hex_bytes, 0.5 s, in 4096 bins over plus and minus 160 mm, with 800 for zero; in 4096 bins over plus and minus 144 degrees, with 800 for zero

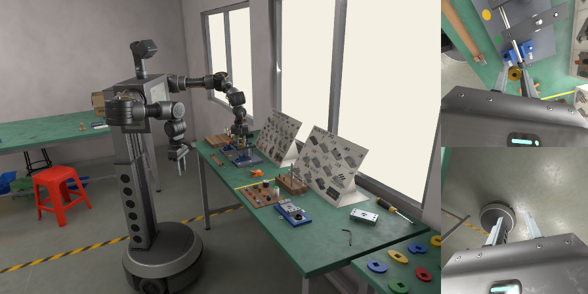R -225 592 1262, 0 100 0, -34 0 -94, 41. L 80 672 1758, 0 100 0, 97 0 -24, 27. Base. Camera 810, -3 36 93, 100 7 0

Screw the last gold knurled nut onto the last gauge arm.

800800800800800800A0BB0D8FC7FF800800634FFF800800800
